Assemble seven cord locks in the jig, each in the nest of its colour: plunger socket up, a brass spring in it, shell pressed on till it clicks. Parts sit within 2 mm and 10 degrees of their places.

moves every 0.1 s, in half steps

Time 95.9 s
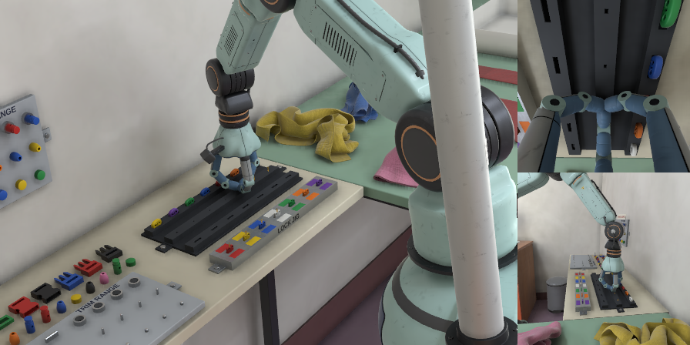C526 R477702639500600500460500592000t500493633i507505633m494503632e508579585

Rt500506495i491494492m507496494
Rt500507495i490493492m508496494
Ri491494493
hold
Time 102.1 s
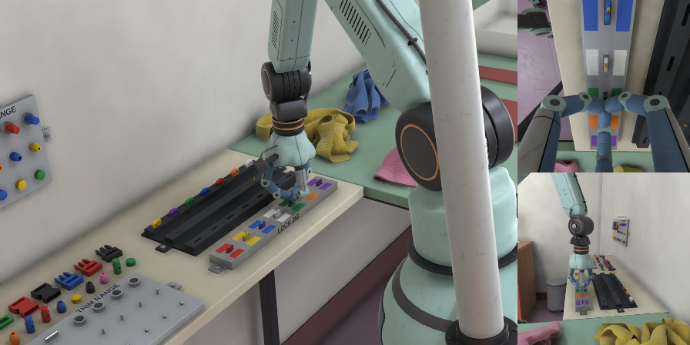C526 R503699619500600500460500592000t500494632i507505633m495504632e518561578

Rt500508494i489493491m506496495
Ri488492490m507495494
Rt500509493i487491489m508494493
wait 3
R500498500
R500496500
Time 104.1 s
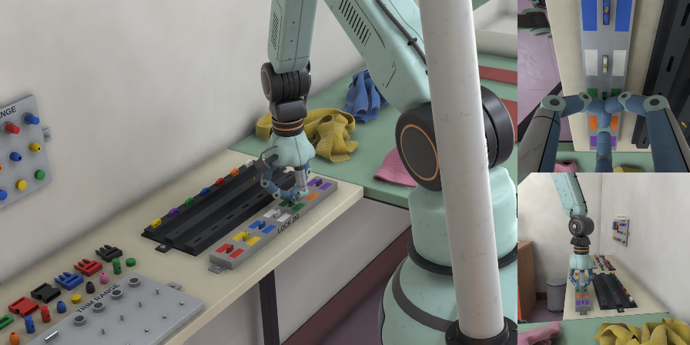C526 R503699619500600500460500592000t500494632i507505632m495503632e518561578

R500494500
hold
Rt500506496i490494493m504497498
R499502498
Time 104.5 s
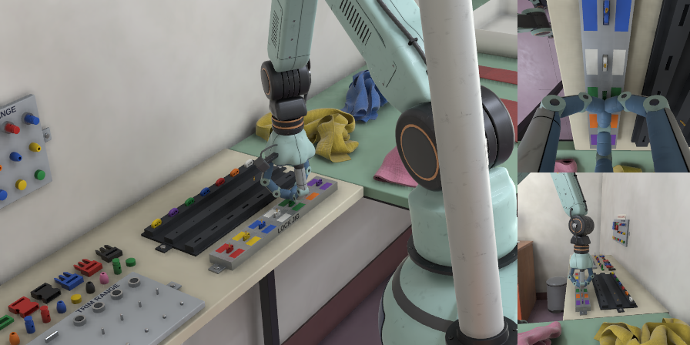C526 R503698619500600500460500592000t500494632i507505632m495503632e518560578

R499504498i490494492
R500504500t500507495m504497497
R500504500
hold
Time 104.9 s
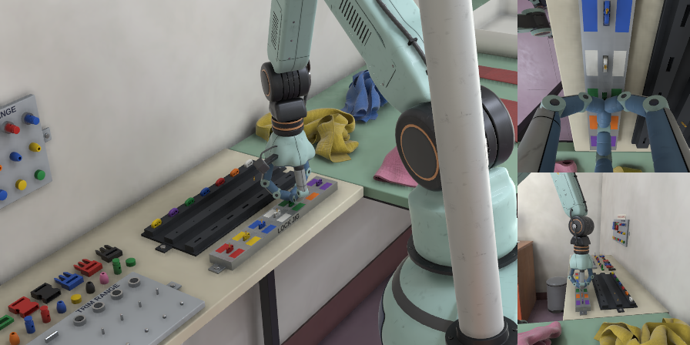C526 R503699619500600500460500592000t500494632i506505633m495503632e518561578

Rm505496497
Rt500508494i489493490m506496496
Rt500509494i488492489m507495495
Rt500509493i487492488m508495494
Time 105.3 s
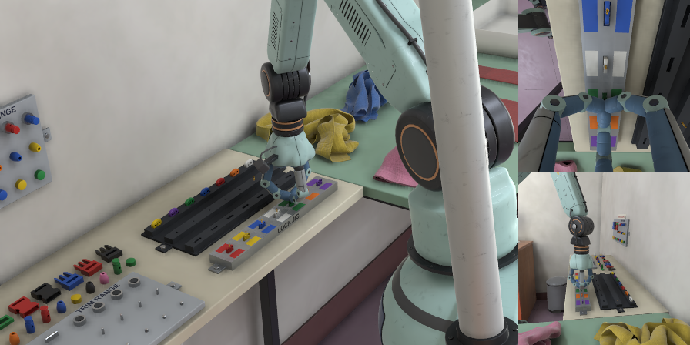C526 R503699619500600500460500592000t500494632i506505632m495503632e518561578

R500498500
R500496500
R499494503t500508494i489493490m506496496
R499496504t500506496i490494492m504497498
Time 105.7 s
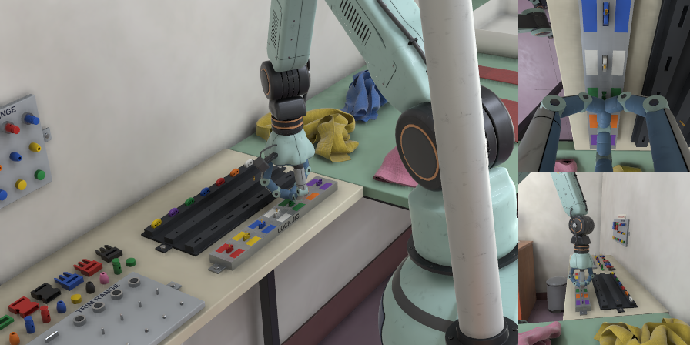C526 R503698619500600500460500592000t500494632i506505632m495503632e518560578

R501500504
R503502501
R502504499
R501504497
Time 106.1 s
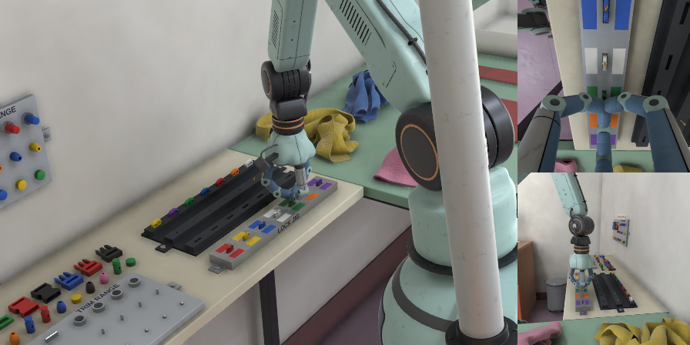C526 R503698620500600500460500592000t500494632i506505633m495503632e518561578

R500504500
R500506500t500507495i489493490m505496497
Rt500508494i488492489m506495496
Rt500509493i487492488m508495495
Rm507495495
hold
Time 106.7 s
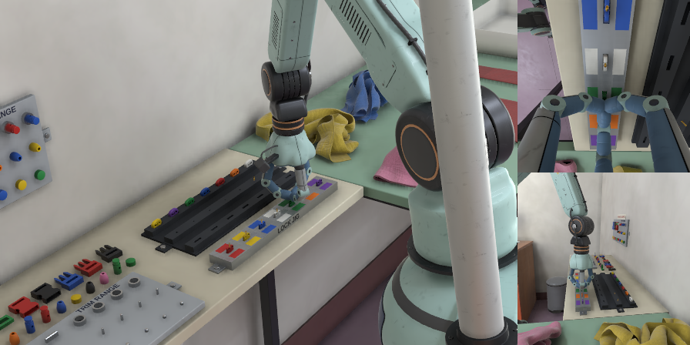C526 R503698620500600500460500592000t500494632i506505632m495503632e518561578

hold
R500500500
R500496500
Rt500508495i489493490m505496497
R499498498t500506495i490494491m504497498
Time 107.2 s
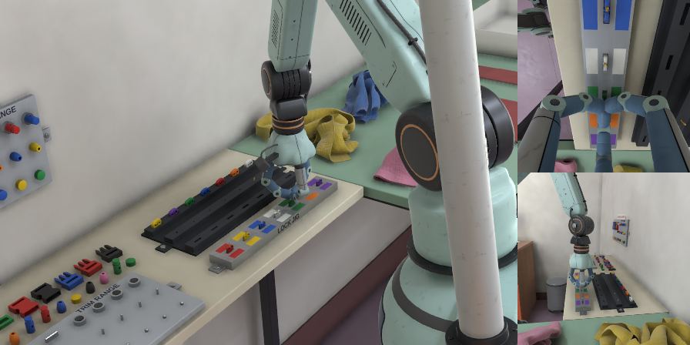C526 R503698620500600500460500592000t500494632i506505632m495503632e518560578

R499502498
R500504500
R500504500
R500504500
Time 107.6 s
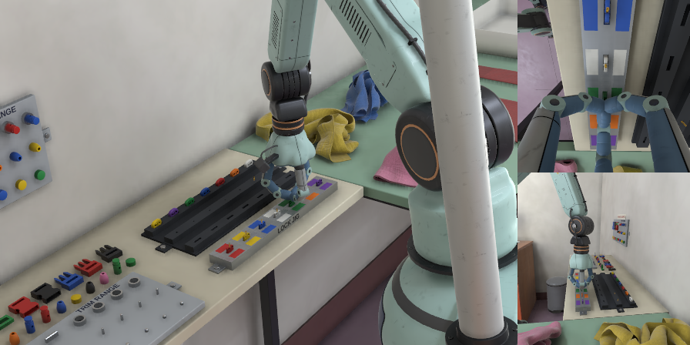C526 R503698619500600500460500592000t500494632i506505632m495503632e518561578

Rt500508495i489493490m505496498
R500504500t500508494i488492489m506496497
Rt500509494i487492488m507495496
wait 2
R500500500
R500496500
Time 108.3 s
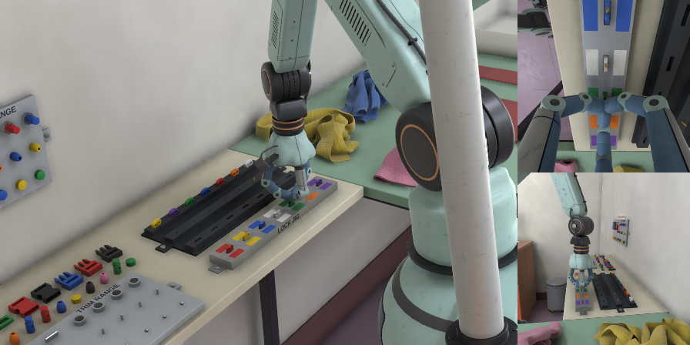C526 R503698619500600500460500592000t500494632i506505632m495503632e518561578

Rt500508494i488493489m505496497
R499498503t500507495i490494491m504497498
R499502503
R500504500
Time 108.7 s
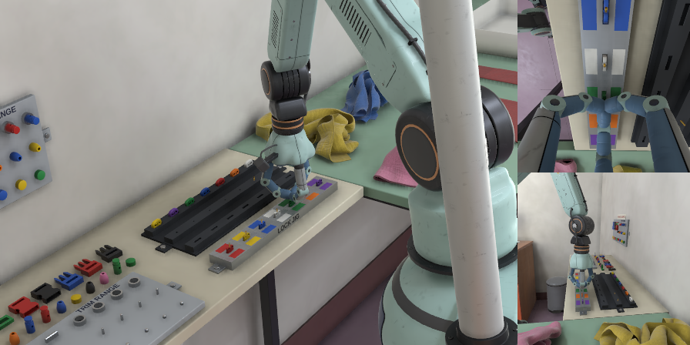C526 R503698620500600500460500592000t500494632i506505632m495503632e518561578

R500504500
R500504500i489493490
Rt500508494i488492489m505496497
R500504500t500509494i487492488m507495496
Rt499509493i487492487
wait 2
R500500500
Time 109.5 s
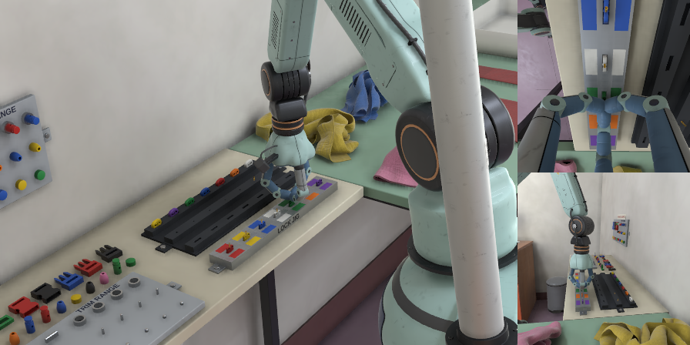C526 R503698620500600500460500592000t500494632i506505632m495503632e518561578

R500496500
R504496499t499508494i488492489m505496497
R506496498t499507495i490493490m504497498
R502500499
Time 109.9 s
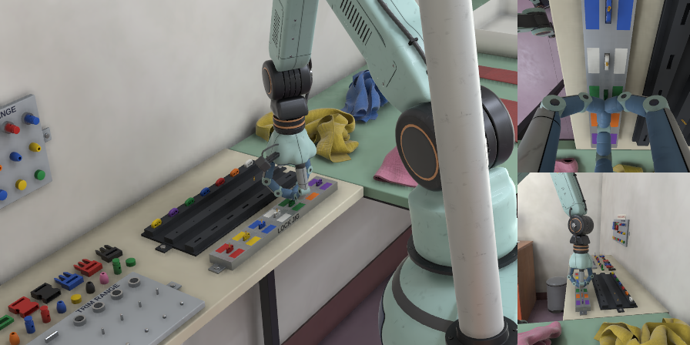C526 R504698619500600500460500592000t500494632i506505632m495503632e519560578

R498502501
R498504501
R500504500
R500504500
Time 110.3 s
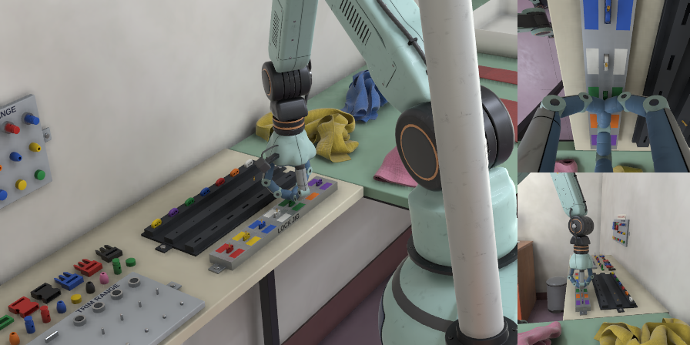C526 R503698619500600500460500592000t500494632i506505632m495503632e518561578

R500504500t499507495i489493490
Rt499507495
R500504500t499508494i488492489m505496497
Rt499509493i487492487m507495496
Rt499509493i486491487
Rt499509493
R500500500t499509493
R500496500
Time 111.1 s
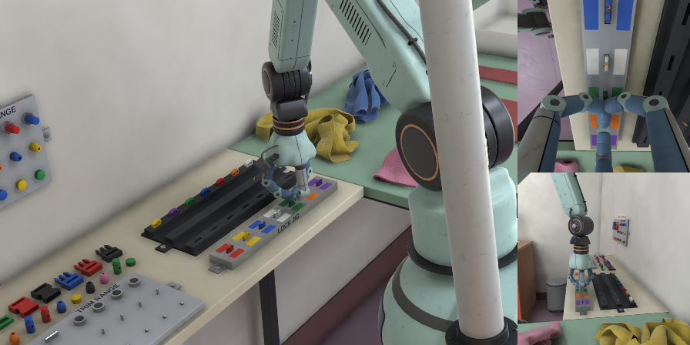C526 R503698619500600500460500592000t500494632i506505632m495503632e518561578

R496496501t499508494i488492488m505496497
R494496502t499507495i490493490m504497498
R496500499t499507495
R499502498t499507495
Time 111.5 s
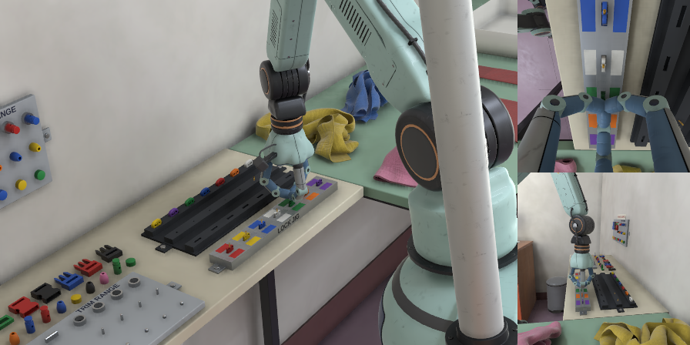C526 R502698619500600500460500592000t500494632i506505632m495503632e518560578

R502504499t499507495
R502504499
R500504500
R500504500
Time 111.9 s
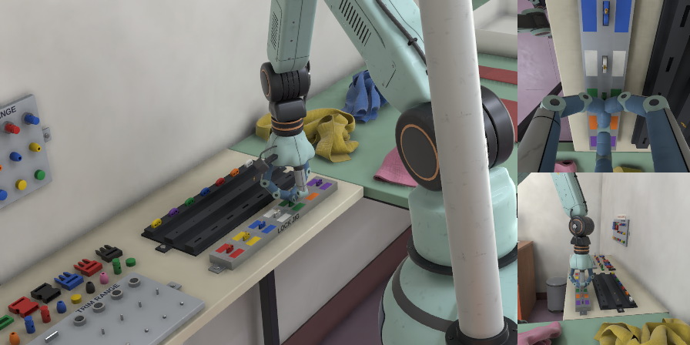C526 R503699619500600500460500592000t500494632i506505632m495503632e518561578

hold
Rt499508494i488493489m505497497
Rt499508494i487492488m506496497
Rt499509493i486491486m507495495
Rt499509493
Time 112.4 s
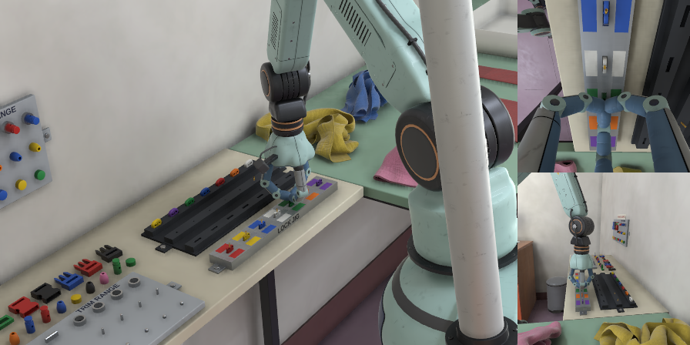C526 R503699619500600500460500592000t500494632i506505632m495503632e518561578

R500498500t499509493
R500494500t499509493m507495496
Rt499508494i488492488m505496497
R502500499t499507495i490493490m504497498
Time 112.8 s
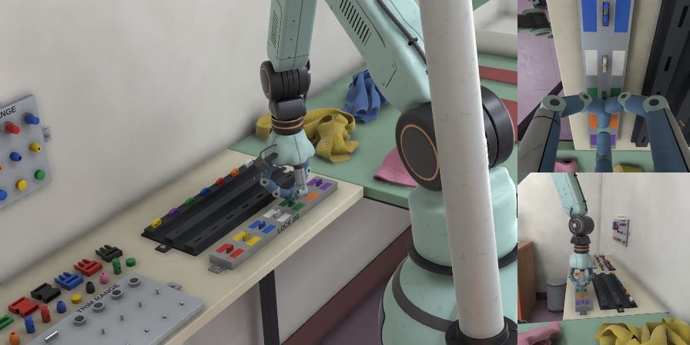C526 R503698619500600500460500592000t500494632i506505632m495503632e518560578

Rt499507495
R502504499t499507495
R500504500t499507495
R500504500
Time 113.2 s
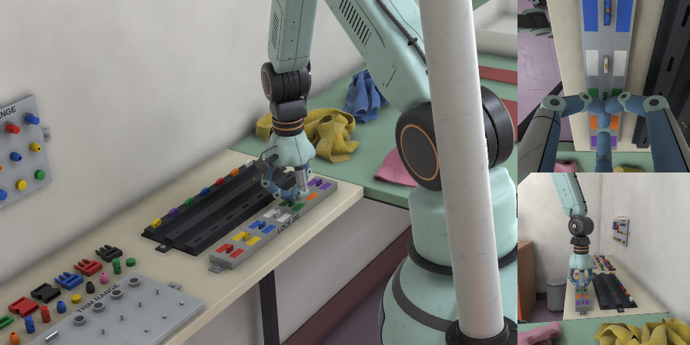C526 R503699619500600500460500592000t500494632i506505632m495503632e518561578

hold
R500502500t499507495i489493490
Rt499508494i488492488m506496497
Rt499509493i487492487m507496496
Rt499509493i486491486m507495495
R500498500t499509493
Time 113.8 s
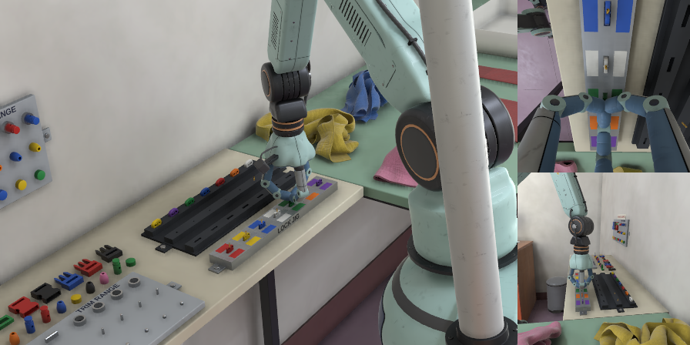C526 R503699619500600500460500592000t500494632i506505632m495503632e518561578

R500494500t499509493m507495496
R499494503t499508494i488492488m506496497
R497498505t499507495i490493490m504498498
Rt499507495
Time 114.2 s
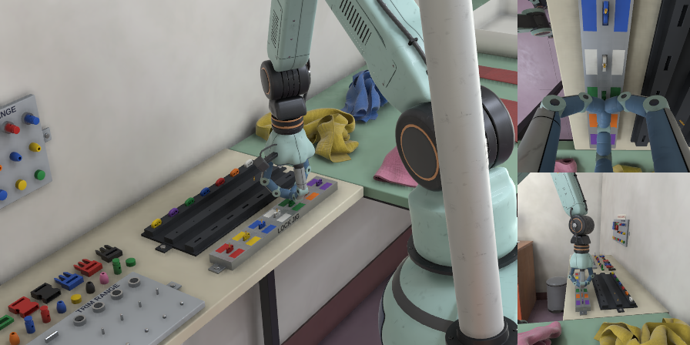C526 R503698620500600500460500592000t500494632i506505632m495503632e518560578

R502502499t499507495
Rt499507495
R500504500
R500506500
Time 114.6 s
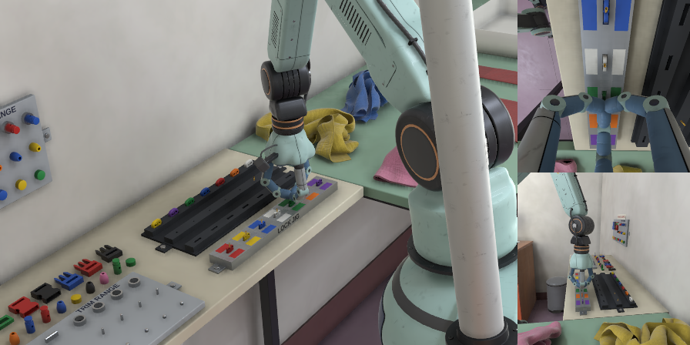C526 R503698620500600500460500592000t500494632i506505632m495503632e518561578

hold
R500504500t499507495i488492489m505497498
Rt499508494i487492488m506496497
Rt499509493i486491486m507495496
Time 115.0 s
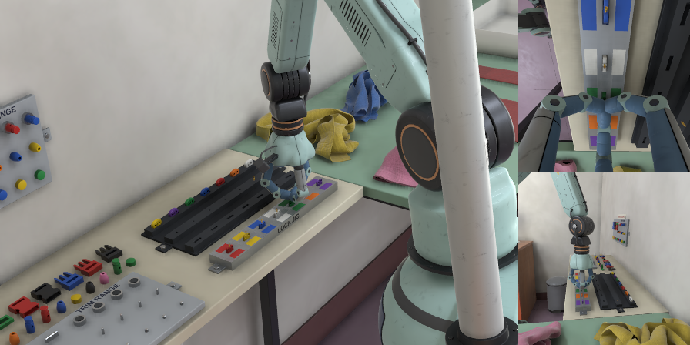C526 R503698620500600500460500592000t500494632i506505632m495503632e518561578

Rt499509493
Rt499509493
R500500500t499509493
R500496500
R504494499t499508494i488492488m506497497
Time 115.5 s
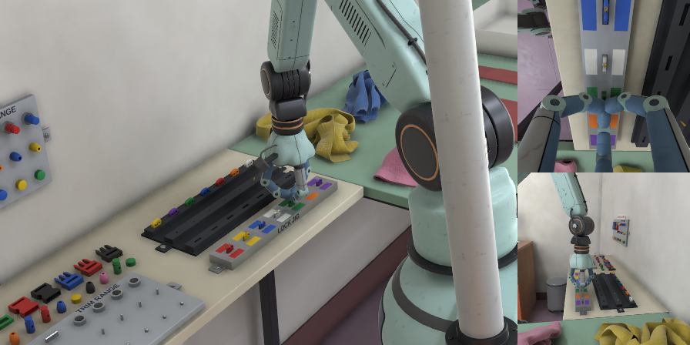C526 R503698620500600500460500592000t500494632i506505632m495503632e518561578

R506496498t499506496i490493490m504497499
R502500499t499506496
R499502503t499506496
R499504503t499507496
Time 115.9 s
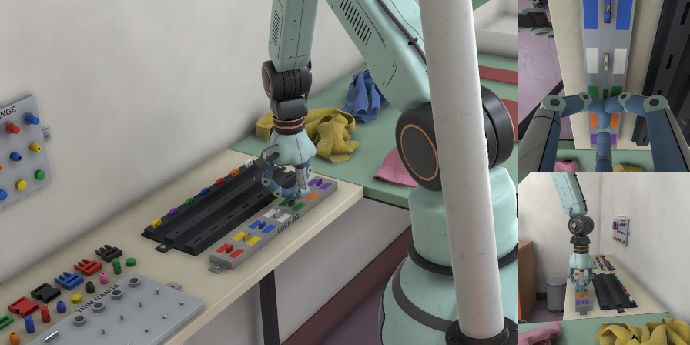C526 R503698620500600500460500592000t500494632i506505632m495503632e519560578

R500504500
R500504500
R500504500t499507495i489493489m504497498
R500504500t499507495
Rt499508494i487492488m506496497
Rt499509493i486491486m507496496
Rt499509493m507495496
Rt499509493
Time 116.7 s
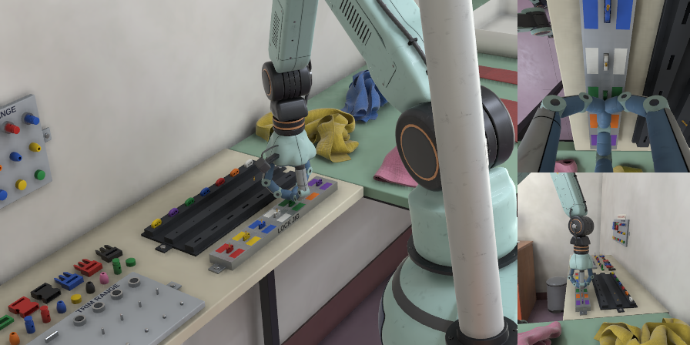C526 R503698620500600500460500592000t500495632i506505632m495504632e518561578

R500500500t499509493
R500496500
Rt499508494i488492487m506496497
Rt499506495i489493489m504497498
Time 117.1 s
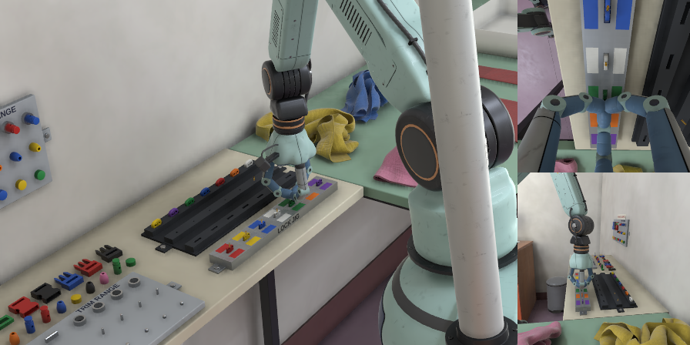C526 R503698620500600500460500592000t500495632i506505632m495504632e519560578

R498502501t499506495
R498504501t499506495
R500504500t499506495
R500504500
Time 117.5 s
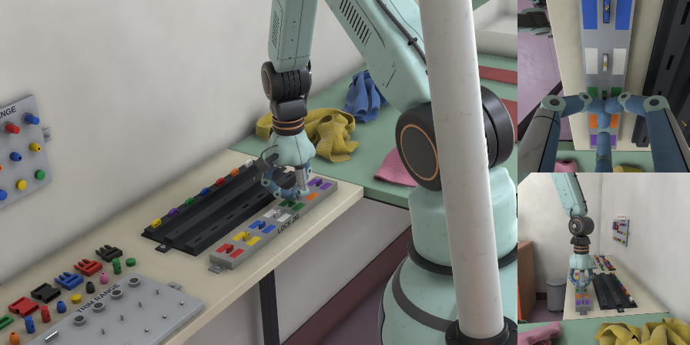C526 R503698620500600500460500592000t500494632i506505632m495503632e518561578

Rt499506496i489493490
Rt499507495i488492489m505497498
Rt499508494i487492487m506496497
Rt499509493i486491486m508496496
Rt499509493
R500500500t499509493
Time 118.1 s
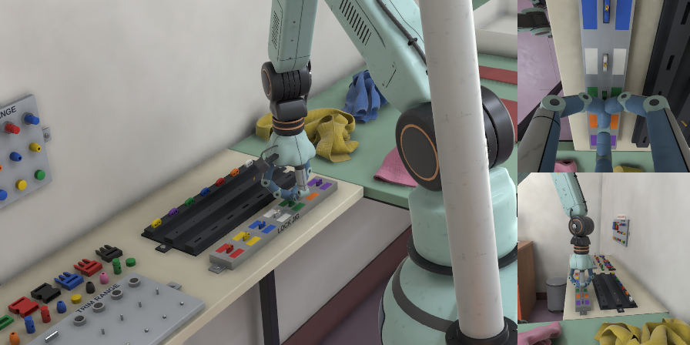C526 R503698620500600500460500592000t500494632i506505632m495503632e518561578

R500496500t499509493
Rt499508495i488492488m506497498
R498498501t499506496i489493490m504498499
R498502501t499506496
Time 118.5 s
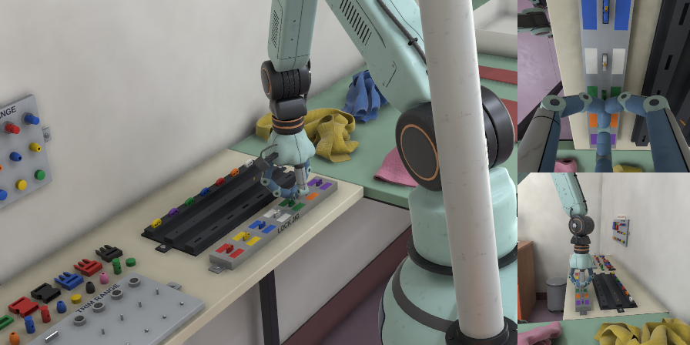C526 R503698620500600500460500592000t500494632i506505632m495503632e518560578

R500504500t499506495
R500504500t499506495
R500504500
Rt499507495i488492489m505497498
R500504500t499508494i487492487m506496497
Rt499509493i486491486m508496496
Rt499509493
Rt499509493
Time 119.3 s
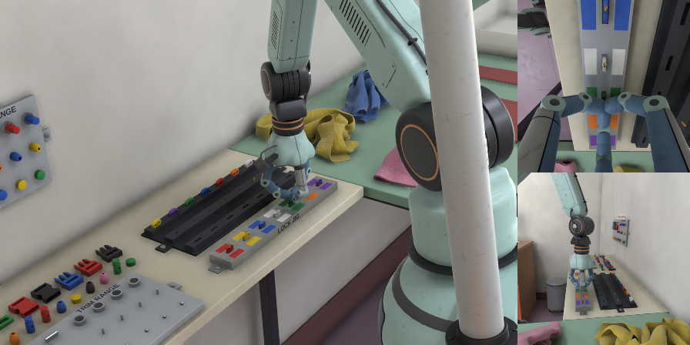C526 R503698620500600500460500592000t500494632i506505632m495503632e518561578

R500500500t499509493
R500496500
R499496498t499508495i488492488m506497498
R501498497t499506496i489493490m504498499
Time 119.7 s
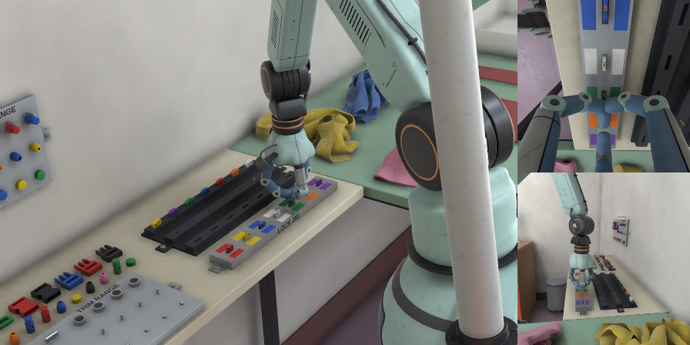C526 R503698620500600500460500592000t500494632i506505632m495503632e518560578

R501502497t499506496
R500504500t499506495
R500506500t499506495
hold
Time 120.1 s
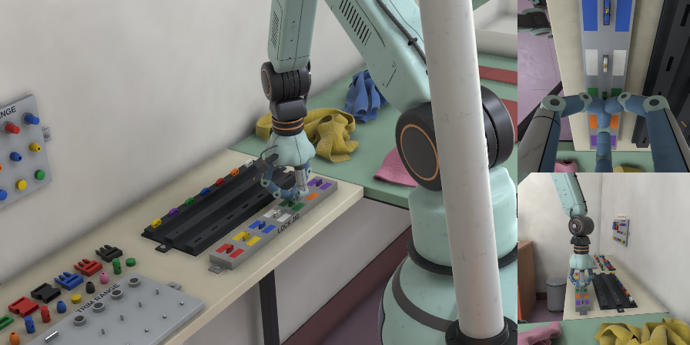C526 R503698619500600500460500592000t500494632i506505632m495503632e518561578

R500504500t499507495i488492489m505497498
Rt499508494i487492487m506496497
Rt499509494i486491486m508496496
Rt499509494
Rt499509493
R500500500t499509493
